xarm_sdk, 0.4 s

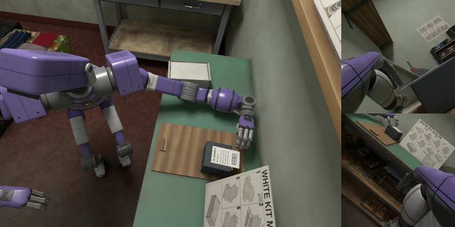R 423 -268 825, 7 16 -98, 41 89 18, 72, tips 15 3 124, 21 90 126, 4 90 125, -13 92 122. L 536 529 846, 63 -56 -53, -39 36 -85, 19, tips 15 -30 124, 21 -64 125, 4 -64 125, -13 -65 122. Base. Camera 795 45 1674, -51 28 -81, 42 91 5
right.set_servo_cartesian([422.6, -267.6, 825.3, 169.9, 0.1, 155.3])
right.set_gripper_position(641)
right.move_thumb(15.1, 3.0, 124.4)
right.move_index(21.2, 90.3, 125.6)
right.move_middle(4.0, 90.4, 125.1)
right.move_ring(-12.5, 91.5, 121.8)
left.set_servo_cartesian([535.6, 529.5, 845.9, -122.1, 0.2, -131.7])
left.set_gripper_position(171)
left.move_thumb(15.1, -29.7, 124.0)
left.move_index(21.0, -63.7, 125.3)
left.move_middle(4.3, -64.4, 125.1)
left.move_ring(-12.6, -65.2, 121.9)
base.move(0.0, 0.0, 0.0)

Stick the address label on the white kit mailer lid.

right.set_gripper_position(644)
right.move_thumb(15.2, 2.7, 124.3)
right.move_index(21.0, 90.7, 125.6)
right.move_middle(4.1, 89.7, 125.1)
right.move_ring(-12.6, 91.3, 121.8)
left.set_servo_cartesian([555.0, 512.2, 845.7, -122.0, 0.2, -131.6])
left.set_gripper_position(170)
left.move_thumb(15.1, -29.9, 124.2)
left.move_index(21.0, -63.9, 125.3)
left.move_middle(4.3, -64.6, 125.2)
left.move_ring(-12.6, -65.2, 122.0)
base.move(-0.2, 0.0, 0.0)
